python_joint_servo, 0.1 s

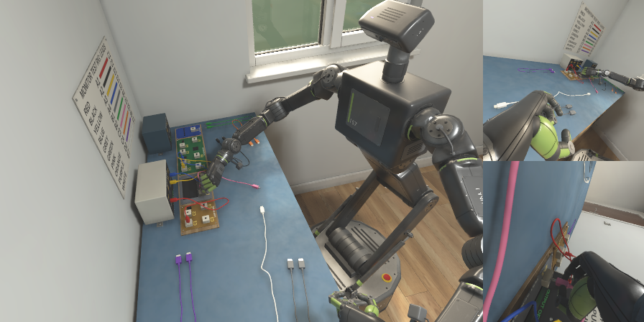R joints 31 44 -41 80 74 -16 -96, 643 -283 51, 87 -21 -44, 24 97 0, 2, tips 18 34 106, 18 57 109, 7 46 62, -11 43 56, -22 42 51. L joints 49 60 -51 52 139 -92 -32, 442 364 136, -49 -71 -50, -82 57 0, 16, tips 17 -25 106, 17 -68 108, 6 -44 74, -10 -40 66, -22 -39 60. Torso joints 428. Base. Camera 787 587 898, -28 -71 -65, -90 43 -9
right.servo_j([0.546, 0.774, -0.711, 1.405, 1.289, -0.280, -1.675])
right.gripper.move(0.002)
right.move_thumb(0.018, 0.034, 0.106)
right.move_index(0.018, 0.057, 0.109)
right.move_middle(0.007, 0.046, 0.062)
right.move_ring(-0.011, 0.043, 0.056)
right.move_little(-0.022, 0.042, 0.051)
left.servo_j([0.853, 1.039, -0.894, 0.908, 2.427, -1.603, -0.554])
left.gripper.move(0.016)
left.move_thumb(0.017, -0.025, 0.106)
left.move_index(0.017, -0.068, 0.108)
left.move_middle(0.006, -0.044, 0.074)
left.move_ring(-0.010, -0.040, 0.066)
left.move_little(-0.022, -0.039, 0.060)
torso.move(0.428)
base.move(0.000, 0.000, 0.000)

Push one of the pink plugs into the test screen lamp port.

right.servo_j([0.547, 0.771, -0.716, 1.397, 1.302, -0.274, -1.689])
right.gripper.move(0.000)
right.move_thumb(0.018, 0.041, 0.103)
right.move_index(0.019, 0.050, 0.105)
right.move_ring(-0.011, 0.044, 0.055)
right.move_little(-0.021, 0.041, 0.052)
left.move_thumb(0.017, -0.025, 0.107)
left.move_index(0.017, -0.069, 0.107)
left.move_little(-0.021, -0.039, 0.059)
